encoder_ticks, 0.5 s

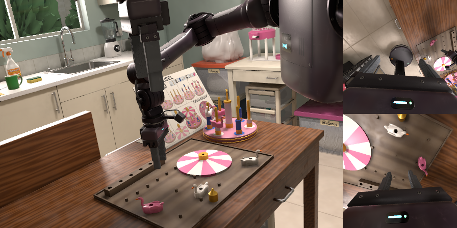R joints 75 51 -95 95 -74 -11 -27, 463 -252 128, 0 0 -100, 33 94 0, 46. L joints 149 30 -126 106 -77 46 167, 444 159 478, 0 0 -100, 21 -98 0, 110. Torso joints 806. Base. Camera 423 702 586, -1 -95 -31, -99 6 -13
2900,2629,968,3134,1204,1923,1739,46,3745,2392,615,3255,1173,2576,3948,110,806,0,0,2048

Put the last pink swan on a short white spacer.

2892,2424,939,2967,1229,1929,1604,46,3745,2393,616,3258,1174,2576,3950,110,807,0,0,2048
